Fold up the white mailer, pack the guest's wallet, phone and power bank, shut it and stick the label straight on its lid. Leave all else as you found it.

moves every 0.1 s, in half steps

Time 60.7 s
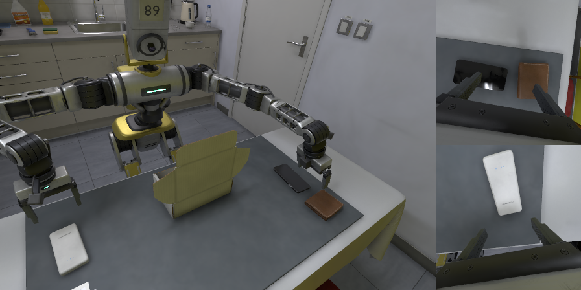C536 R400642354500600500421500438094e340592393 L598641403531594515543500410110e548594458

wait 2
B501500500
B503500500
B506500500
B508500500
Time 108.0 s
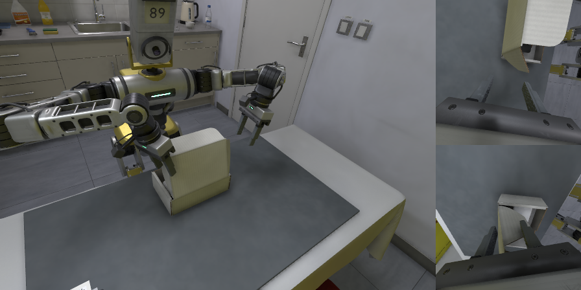C536 R472619377526596511423514563049e387579362 L532613413477597487452500588062e567580486

L498520500
L494530499500498500500
L489536495
L485528493
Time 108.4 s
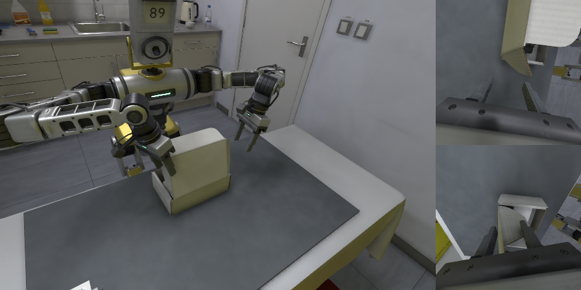C536 R472619377526596511423514563049e387579362 L531619413477597487451500587062e567582486

L483514492
L481508494500502500500
L479506495500506500500
L476504497500510500500
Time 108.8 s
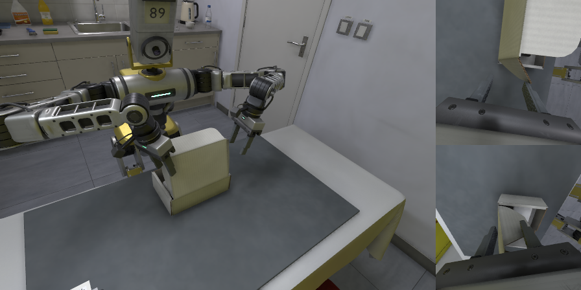C536 R472619377526596511423514563049e387579362 L526621412477597488454500589062e567583483

L474502496500512500500
L473502494500514500500
L473502494498514498500
L475498492491516496500e497490493
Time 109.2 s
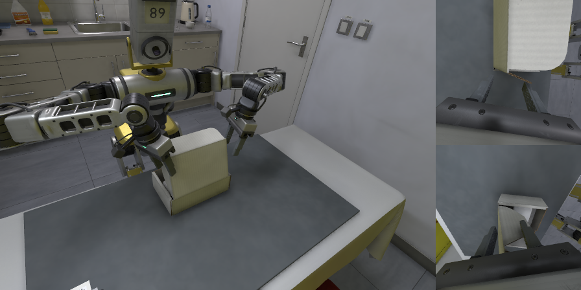C536 R472619377526596511423514563049e387579362 L520622410477597490464502593062e566583479

L475494492481516494500
L477490493473514492500
L477488493473510492487
L481492494485500495500
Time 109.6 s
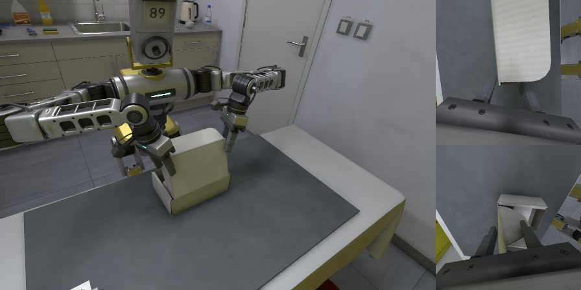C536 R472619377526596511423514563049e387579362 L515620409481595474473520594049e566581481

L486498497498490500500
L492500498
hold
hold
R499500504
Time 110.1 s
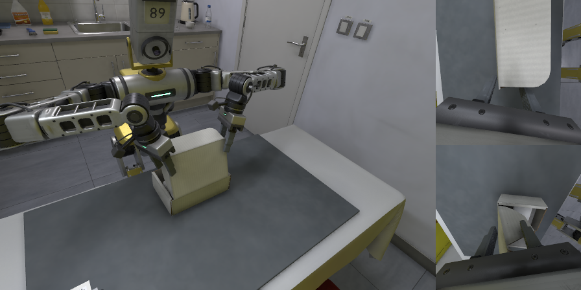C536 R472619377526596511423514563049e387579362 L514619408483595474469520593049e566581480

R496502507500502500500 L498502502502500502500
R495504511500504500500 L497504503505500503500
R493508515 L497506505506500501500
R490512518500502498500 L494510509504500501500
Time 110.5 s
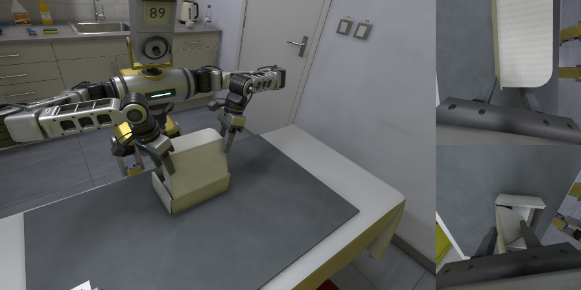C536 R471620379527596510424514564049e386579363 L514620409481595477469517594049e566581479

R489516522498502498500 L491514512502502500500
R487520522498500498500 L488520518
R485526523498498498500 L485526521498500500500
R485532521498500498500 L485530521496500499500
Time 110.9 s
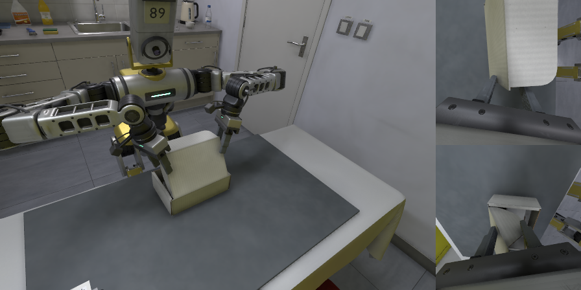C536 R468624384529595508425517564049e382581363 L511625413481596477470517594049e567583481

R487534520498500498500 L488532518496500499500
R490536516497500495500 L491534514494500499500
R491536514495502493504 L491534512492498498504
R494530511495502495500 L494528509492498498500
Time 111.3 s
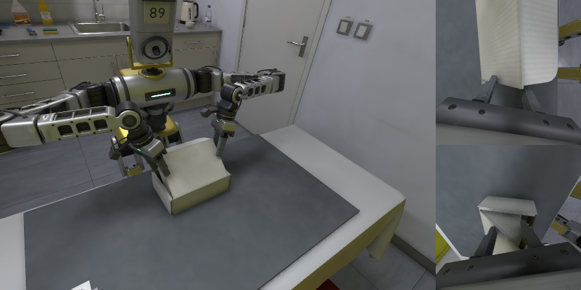C536 R466631387533594505426522564054e379585364 L509631416483594472470522593051e568586484

R497520505497500495500 L495520505494500499500
R499510504 L497508503
hold
hold
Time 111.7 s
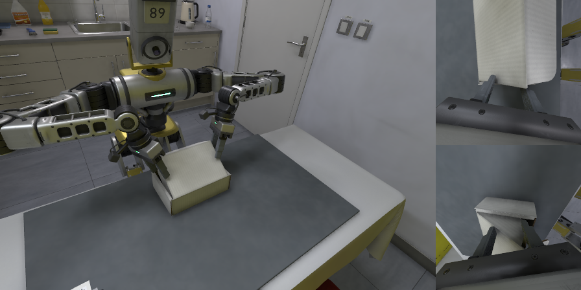C536 R465634388535594503427525563054e377586364 L508634417484594469470525592054e568587486

hold
hold
R498502500506494510500 L502500502512506503500
R494500501514488520509 L501496506523512505509
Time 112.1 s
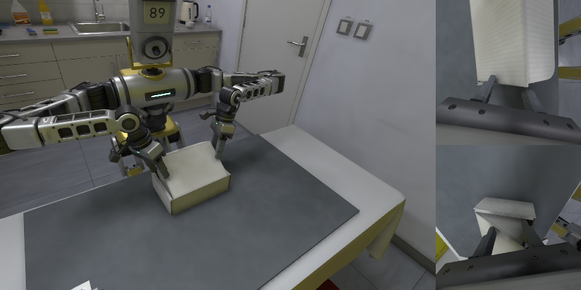C536 R465634388531595507424521561054e378586364 L509634418482595475473519594054e568587485

R491494504521488527500 L499492512531510509500e493484474
R488490508524492530516 L497490516535506510516e492484470
R487488513523500528500 L494488517533498509500
R488488516520512523518 L490488516526488510519
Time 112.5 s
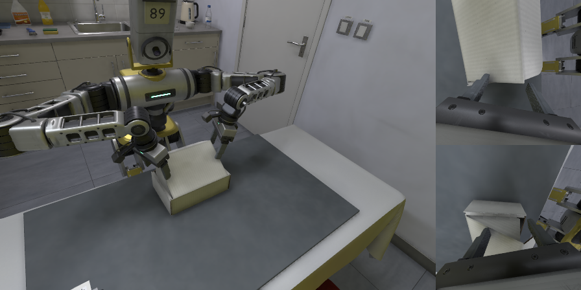C536 R462632390512597523421495561093e385584362 L508632421474597499474494596093e566585479

R490488518517522518500e515488499 L487490513521476509500
R496492518513530513500e504486501 L486492507515468505500
R507496516505542505500 L484496500505458503500
R512502513495546497496 L483502494495454497496
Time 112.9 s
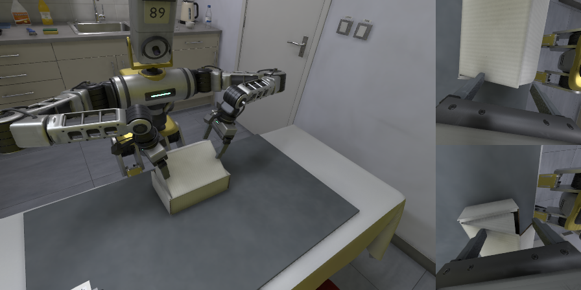C536 R463630393512596526440486579097e386582362 L504630422471596498449486585098e566583478

R511506506484534488500 L490506492484466490500
R508510500479518485490 L498510491479482485486
R510510494475508484500 L502512490475492482500
R508512490475504484491 L506512489475496482491
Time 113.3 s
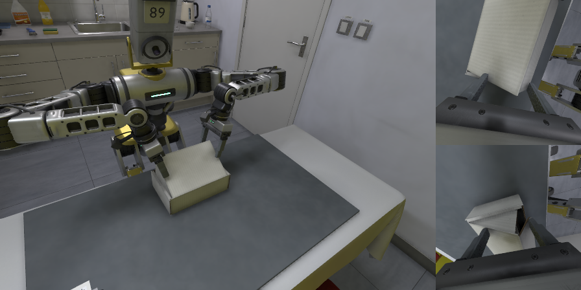C536 R465632393525596508450506587076e383581363 L504632420484596479438507578075e566582480

R508510490477504485500 L506510489479498485500
R506508491480502487491 L506508491481498485492
R503514495482502490500 L503512497483500486500
R500518500484500490500 L500518502486502489500
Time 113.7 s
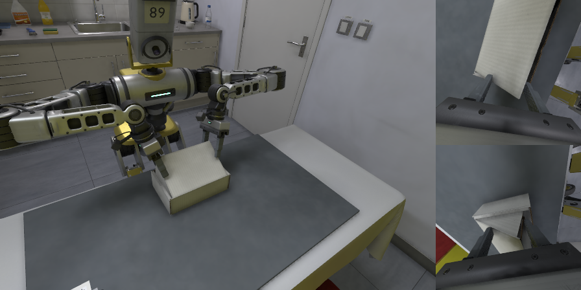C536 R465634392534594493453524585067e382581363 L505635419494594465439524575067e566582480

R497518505498496502500 L494518507502504498503
R495514511513492513509 L490514510519508508510
R495514513520492521500e525496497 L490514510526508510500
R495514513519494525500 L490514510531506509500e493494474
